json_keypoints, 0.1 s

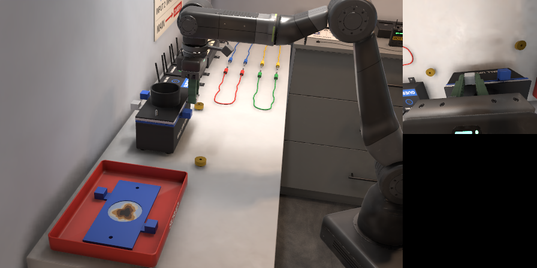R 407 443 956, 0 0 -100, -85 52 0, 24. Base. Camera -682 848 1483, 81 -32 -48, -35 -94 5
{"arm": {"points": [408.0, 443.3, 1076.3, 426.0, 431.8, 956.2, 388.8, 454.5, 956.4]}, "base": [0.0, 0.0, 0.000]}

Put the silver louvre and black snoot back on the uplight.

{"arm": {"points": [407.4, 443.4, 1076.4, 434.3, 426.3, 956.3, 379.3, 459.9, 956.5]}, "base": [-0.2, -0.1, 0.000]}
